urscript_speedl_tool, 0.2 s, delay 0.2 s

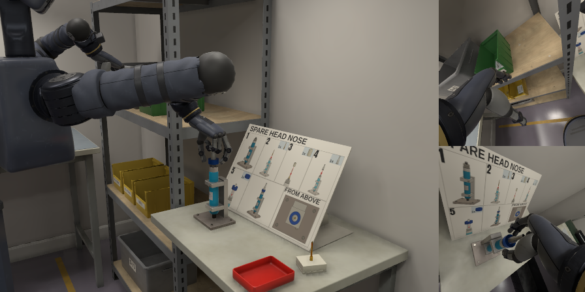R -20 329 1149, 0 100 0, 97 0 -25, 41, tips 16 18 125, 24 75 126, 6 74 125, -10 40 66, -22 39 59. L -362 144 1372, 0 100 0, -71 0 -71, 96, tips 15 12 123, 21 -106 124, 4 -106 125, -13 -107 122, -28 -104 102. Base. Camera 532, 0 25 97, 100 1 0

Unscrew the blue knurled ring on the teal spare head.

speedl(in_tool([0.000, 0.000, 0.000, 0.00, 0.00, 0.00]), a=5) # right
rq_move(180) # right
set_thumb([0.004, 0.006, 0.000]) # right
set_index([0.000, -0.006, 0.000]) # right
set_middle([0.000, -0.005, 0.000]) # right
set_ring([0.000, 0.000, 0.000]) # right
set_little([0.000, 0.000, 0.000]) # right
speedl(in_tool([0.000, 0.000, 0.000, 0.00, 0.00, 0.00]), a=5) # left
rq_move(0) # left
set_thumb([0.000, 0.000, 0.000]) # left
set_index([0.000, 0.000, 0.000]) # left
set_middle([0.000, 0.000, 0.000]) # left
set_ring([0.000, 0.000, 0.000]) # left
set_little([0.000, 0.000, 0.000]) # left
set_base([0.000, 0.000, 0.00])
